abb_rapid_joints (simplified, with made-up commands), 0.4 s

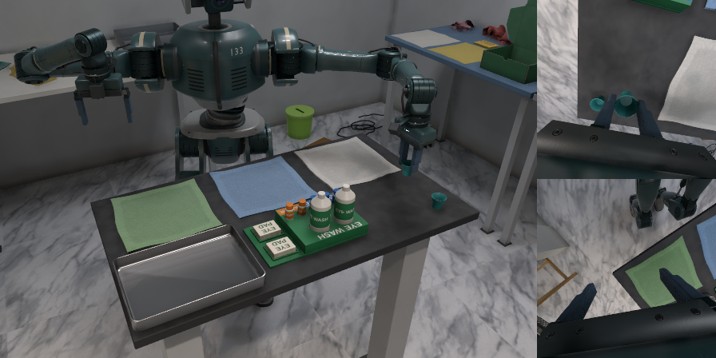R joints 103 79 -72 132 -66 110 -122, 289 -301 1025, 0 1 -100, 0 100 1, 110. L joints 87 77 -80 85 -92 97 -62, 437 506 923, 0 1 -100, -94 -35 0, 36. Torso joints 324. Base. Camera 1494 45 1575, -84 6 -54, 8 100 -1
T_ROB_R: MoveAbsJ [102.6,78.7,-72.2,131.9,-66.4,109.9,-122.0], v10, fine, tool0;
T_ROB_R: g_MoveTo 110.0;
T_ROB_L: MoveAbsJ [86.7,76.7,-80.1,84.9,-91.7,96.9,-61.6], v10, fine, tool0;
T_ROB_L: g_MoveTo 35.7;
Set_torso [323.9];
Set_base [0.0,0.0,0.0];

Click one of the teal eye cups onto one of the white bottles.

T_ROB_L: MoveAbsJ [90.4,69.1,-77.5,84.7,-91.2,103.1,-54.1], v200, fine, tool0;
T_ROB_L: g_MoveTo 28.3;
